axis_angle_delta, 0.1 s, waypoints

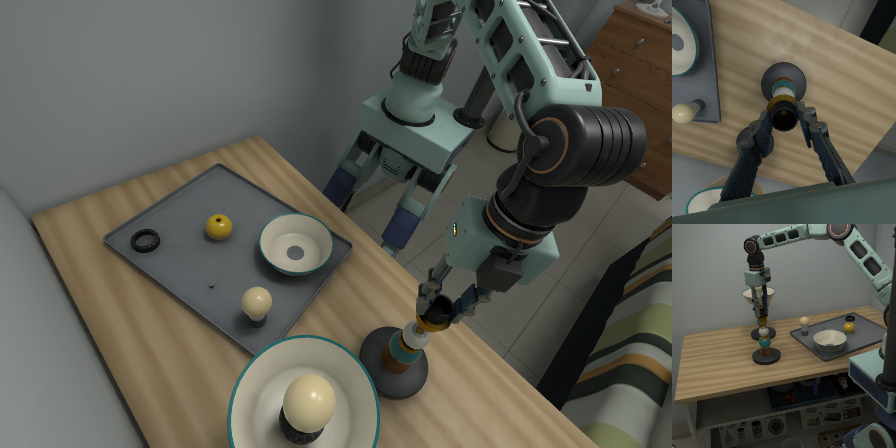R 537 327 246, 1 0 -100, -44 90 0, 37. Camera 859 290 667, -59 -29 -75, -60 78 17

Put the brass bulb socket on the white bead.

position: 0.0 0.0 -0.2; rotation: -0.15 -0.05 -0.99 0.8; gripper: 2.9
